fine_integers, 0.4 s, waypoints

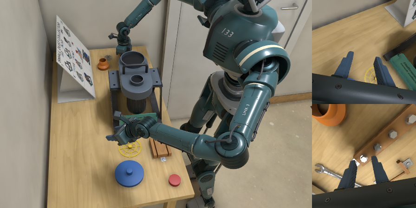R 420 -476 52, -1 0 -100, -50 -86 0, 32. L 550 153 186, 51 -51 -69, -71 -71 0, 45. Base. Camera 598 860 1084, -20 -67 -72, -97 22 6
41951,-47610,5210,-30297,8203,120,3242,54983,15295,18595,24414,-10091,10395,4480,0,0,0

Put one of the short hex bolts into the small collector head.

41966,-47548,3545,-30301,8205,93,3242,54987,15298,18590,24412,-10090,10395,4480,0,10,-2
